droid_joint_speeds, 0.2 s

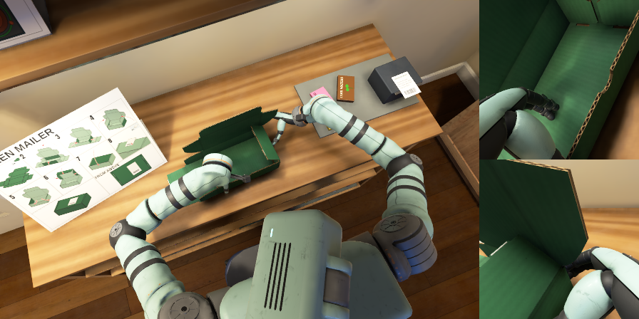R joints 39 46 -29 95 110 -65 52, 502 -113 869, -39 76 -52, 92 30 -25, 67, tips 9 0 104, 18 79 106, 3 80 105. L joints 60 36 -55 116 90 -120 105, 413 57 850, -33 9 -94, -91 23 35, 81, tips 13 7 102, 18 -89 104, 4 -83 105. Torso joints 214. Base. Camera 132 82 1826, 32 -9 -94, -34 -94 -3

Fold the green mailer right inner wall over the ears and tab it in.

[-0.48, 0.14, 0.15, 0.83, -1.69, 0.67, 1.47, 0.19, 0.008, -0.001, 0.003, 0.005, -0.004, -0.003, 0.005, -0.003, 0.001, 0.00, 0.00, 0.01, 0.00, 0.00, 0.00, -0.01, 0.00, 0.000, 0.000, 0.000, 0.000, 0.000, 0.000, -0.001, -0.011, -0.006, -0.002, 0.000, 0.000, 0.00]
